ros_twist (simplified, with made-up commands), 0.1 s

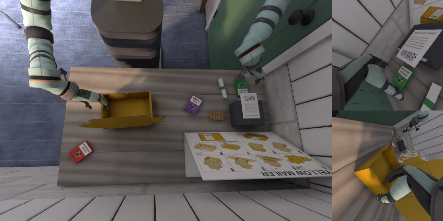R 524 -104 853, 33 -1 -94, 1 100 0, 45, tips 13 11 104, 18 68 106, 3 69 106. L 397 532 856, 0 -1 -100, -17 -99 0, 80, tips 13 7 104, 18 -86 105, 4 -86 106. Base. Camera 671 124 1500, -20 7 -98, 1 100 7

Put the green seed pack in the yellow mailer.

right_twist: {linear: {x: 0.007, y: -0.204, z: 0.023}, angular: {x: 0.06, y: 0.09, z: -0.58}}
right_gripper: {position: 0.058}
right_thumb: {thumb_x: -0.001, thumb_y: -0.055, thumb_z: -0.002}
right_index: {index_x: 0.000, index_y: 0.053, index_z: 0.000}
right_middle: {middle_x: -0.003, middle_y: 0.049, middle_z: 0.001}
left_twist: {linear: {x: -0.009, y: 0.050, z: -0.127}, angular: {x: -0.02, y: -0.02, z: 0.78}}
left_gripper: {position: 0.080}
left_thumb: {thumb_x: 0.000, thumb_y: 0.000, thumb_z: 0.000}
left_index: {index_x: 0.000, index_y: 0.000, index_z: 0.000}
left_middle: {middle_x: 0.000, middle_y: 0.000, middle_z: 0.000}
cmd_vel: {linear: {x: 0.000, y: 0.000}, angular: {z: 0.00}}
